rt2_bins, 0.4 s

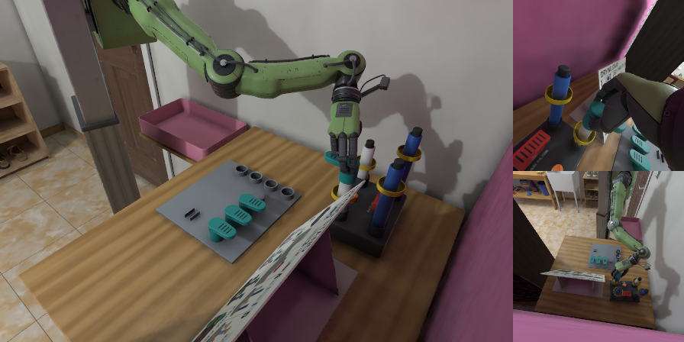R 338 -742 227, -3 -29 -96, -78 -59 20, 35, tips 16 22 125, 24 71 125, 6 71 125, -10 43 56. Base. Camera -148 -1140 662, 40 68 -61, 86 -51 0

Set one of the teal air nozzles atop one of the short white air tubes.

0 129 127 119 128 126 128 201 127 122 129 128 131 129 128 131 128 128 128 128 128 128 128
